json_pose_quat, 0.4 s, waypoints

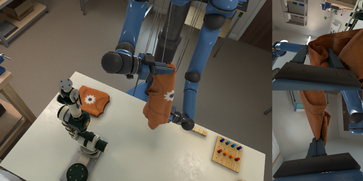R 577 81 1517, -44 87 -21, -89 -45 0, 6. L 527 73 1132, -3 -97 24, 100 -4 -1, 66. Base. Camera 1089 83 2103, -53 -12 -84, -36 93 9
{"right": {"position": [0.577, 0.081, 1.517], "rotation": [0.332, -0.662, 0.406, 0.536], "gripper": 0.006}, "left": {"position": [0.527, 0.073, 1.132], "rotation": [0.544, 0.443, 0.431, -0.567], "gripper": 0.066}, "base": [0.000, 0.000, 0.000]}

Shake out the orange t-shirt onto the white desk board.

{"right": {"gripper": 0.000}, "left": {"rotation": [0.545, 0.443, 0.430, -0.567]}}
